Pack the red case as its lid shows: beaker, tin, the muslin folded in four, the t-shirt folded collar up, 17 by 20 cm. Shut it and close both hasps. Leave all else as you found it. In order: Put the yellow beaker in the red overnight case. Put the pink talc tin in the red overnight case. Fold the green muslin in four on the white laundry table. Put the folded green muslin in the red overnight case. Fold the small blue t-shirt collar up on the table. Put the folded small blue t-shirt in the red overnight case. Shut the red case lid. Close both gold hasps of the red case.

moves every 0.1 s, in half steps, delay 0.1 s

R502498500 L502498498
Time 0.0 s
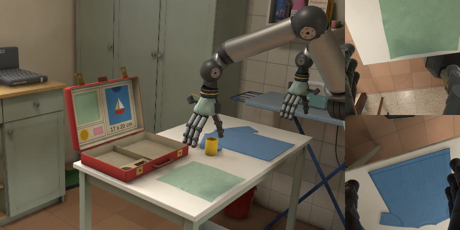C517 R644618674501600499422500437126t500425645i523574647m500574647r477574647e709527707 L536619580501600500578499563126t500576645i523426647m500426647r477426647e600515545

B502502502
B507508505
R502500498 L502498500 B514517511
B520526516
L494504499 B526534521
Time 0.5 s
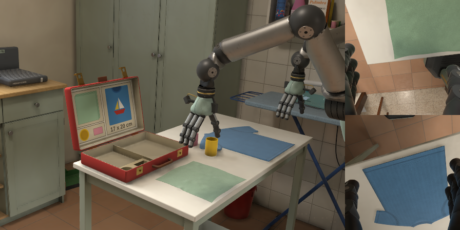C517 R634618673501600499424500435126t500425645i523574647m500574647r477574647e697527707 L529618575501600500576499565126t500576645i523426647m500426647r477426647e593515542

B531540525
B535545529
B538549531
B540551533
B541552534
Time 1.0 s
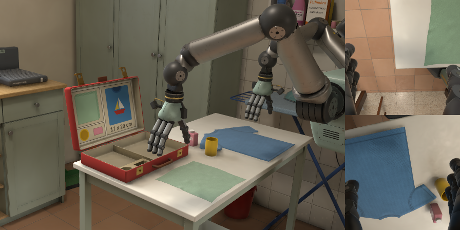C517 R593618662501600500432500427126t500425645i523574647m500574647r477574647e654527704 L500619553501600500568499573126t500576645i523426647m500426647r477426647e568515528

B540553534
B538550532
B537547530
B533542527
B529537523
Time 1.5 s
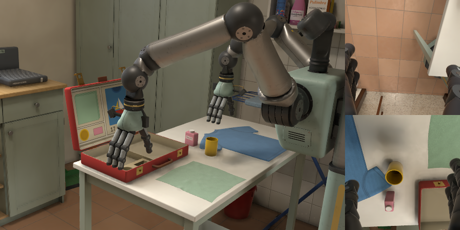C517 R552618646501600500441501419126t500425645i523574647m500574647r477574647e608527695 L473619527501600501559499581126t500576645i523426647m500426647r477426647e544515510

B524530519
B518522515
B511514510
hold
hold
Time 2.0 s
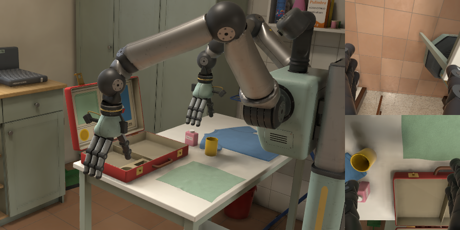C517 R537618639501600500445501417126t500425645i523574647m500574647r477574647e590527690 L463619516501600501555499583126t500576645i523426647m500426647r477426647e535514502

hold
hold
hold
hold
hold
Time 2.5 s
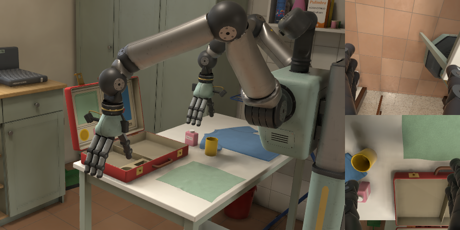C517 R537618639501600500445501417126t500425645i523574647m500574647r477574647e590527690 L463619516501600501555499583126t500576645i523426647m500426647r477426647e535515502

hold
hold
hold
R503500505 L503498505500494500500
R506500509 L506496509502488502500e499512484
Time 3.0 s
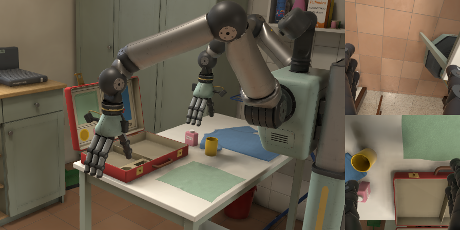C517 R538618639501600500445500417126t500425645i523574647m500574647r477574647e590527690 L463619516501600501554499584126t500576645i523426647m500426647r477426647e535515502

R512500514502500502500 L512494514502484502500e502518470
R515498519 L515492519504478503500
R516498523503502505500 L516490525503470505500e505516474
R517500530 L517490530503466505500e504526466
R516500532503500505500e526490511 L519490530506464503500e504526468
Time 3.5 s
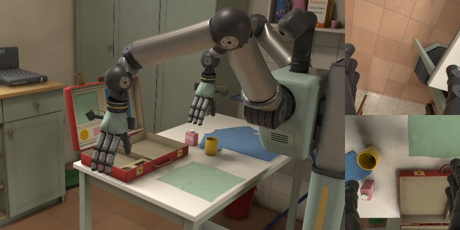C517 R540618645498600502444500417126t500425645i523574647m500574647r477574647e595527694 L466617522497600503533498594126t500576645i523426647m500426647r477426647e537520494

R519500530e532478504 L518490532506462503500e504516476
R519500528504502503500e529484507 L518490532506462503500
R519500530503502505500e524496515 L520490532506464503500
R516500532e523502519 L518490534507464503500
R519502530503500505500e523502517 L518490534507464503500
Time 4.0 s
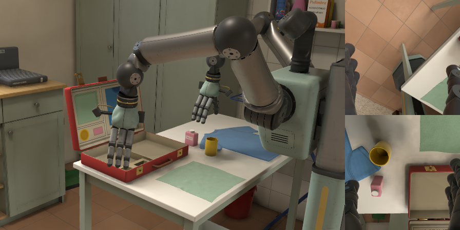C517 R544618653495600504443500418126t500425645i523574647m500574647r477574647e603524698 L470614531492599507498493600126t500576645i523426647m500426647r477426647e539523488

R519502530 L520492536507464503500
R517500530504502503500 L520492534507464503500
R517500530503502505500 L520492536508464501500
R519500530 L520494536508464501500
R519500530503500505500 L522494537510464502500
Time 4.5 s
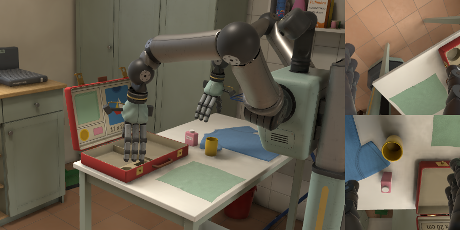C517 R548619662491599507443501418126t500425645i523574647m500574647r477574647e610525703 L474613541487599510465486593126t500576645i523426647m500426647r477426647e540526485

R519502530 L520494536510464502500
R517500530504502503500 L520494534510464500500
R517500530503502505500 L520494536510464500500
R517500530503500505500e528502511 L521496539510466502500
R519500530503500505500e528502511 L523496539510466500500
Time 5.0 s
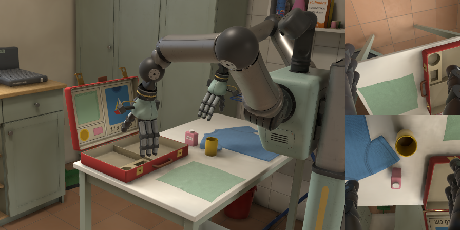C517 R552619670488599510442501418126t500425645i523574647m500574647r477574647e617527707 L479612551482597513437478574126t500576645i523426647m500426647r477426647e539529483

R519500530503502505500e526504511 L521496539512464500500
R517500530 L521498539512464500500
R517502530504502503500 L521500541512464500500
R517502530503500505500 L521498541513466498500
R517500530503500505500 L523498541514466499500
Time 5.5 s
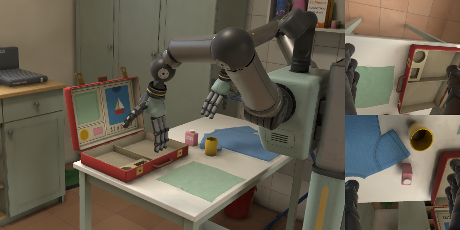C517 R556620678484598512441501419126t500425645i523574647m500574647r477574647e625529711 L484612562477596517416472546126t500576645i523426647m500426647r477426647e537529485

R519500530503502505500 L523498541514466499500
R519502528 L523500541514466499500
R517502530503500505500 L523500543514466499500
R515500529503500505500 L523498543514466499500
R517500530503502505500 L523498543515466497500
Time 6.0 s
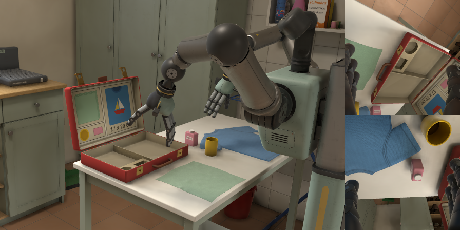C517 R560620687481597515441500419126t500425645i523574647m500574647r477574647e634533715 L489612574472594521406469513126t500576645i523426647m500426647r477426647e534526489

R519500530 L524498543515466497500
R519500530504500503500e531510508 L523498543515466497500
R517500530503500505500e531510506 L524500545517466497500
R515500527503502505500 L524500545517468497500
R517502528503502505500 L524498545517466495500
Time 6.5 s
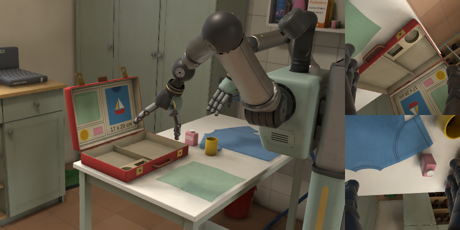C517 R564621695477596518440500420126t500425645i523574647m500574647r477574647e643536718 L495612586467591525406472478126t500576645i523426647m500426647r477426647e531519499

R515502527 L522498545517468495500e485488538
R512500521502500502500 L518500534513478496500e465514522
R508498514 L514500523509486498500e443540510
R506498509502500502500 L513502519507490497500e419572507
R507498507 L509500516506488499500e406594515
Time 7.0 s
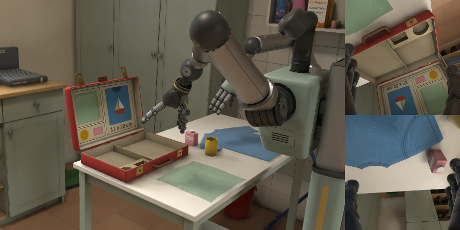C517 R566621701475595519440500420126t500425645i523574647m500574647r477574647e649540720 L499612595465590527412479457126t500576645i523426647m500426647r477426647e519526505

R507500507502500500500 L507498516508488500500e414596523
R508500512502500502500 L510498520509486498500e426586535
R510500514502502502500 L514498525511482498500e445560547
R511500518504502503500 L517496530513480498500e469522547
R512500521504500503500 L520496536513478496500e485494548
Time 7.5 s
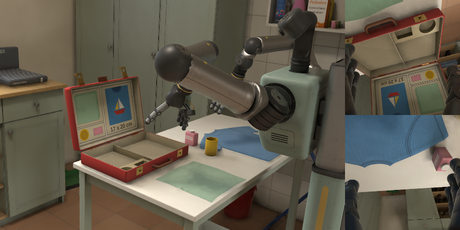C517 R568621705473594521439500421126t500425645i523574647m500574647r477574647e653543720 L501612601462588529420485442126t500576645i523426647m500426647r477426647e502544513

R516500523502500502500 L525500541515472495500e489482559
R516500525501502504500 L524500543517472495500
R514500523503502505500 L523500541517476497500e501470551
R511500518 L518500532513480496500e509466540
R508498512502500502500 L512498521509486498500e511470528
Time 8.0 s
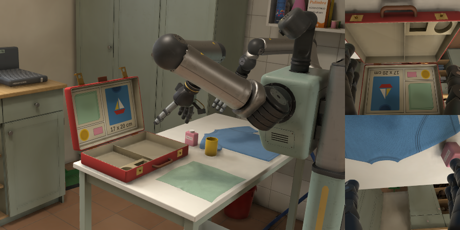C517 R571622711471593522438500421126t500425645i523574647m500574647r477574647e660549721 L506612612459585532435497424126t500576645i523426647m500426647r477426647e502536528

R505498507 L508498512506492499500e507482516
L504498503504496499500
L500500498
hold
hold
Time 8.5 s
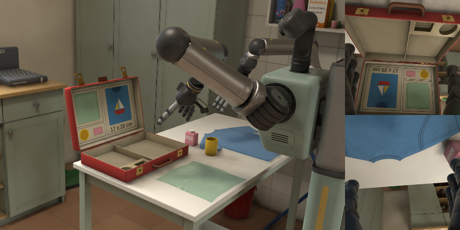C517 R572622712470593523438500421126t500425645i523574647m500574647r477574647e661550721 L507612614458585533439500421126t500576645i523426647m500426647r477426647e503534530

hold
L503498496
R503496496
L503498496
hold
hold
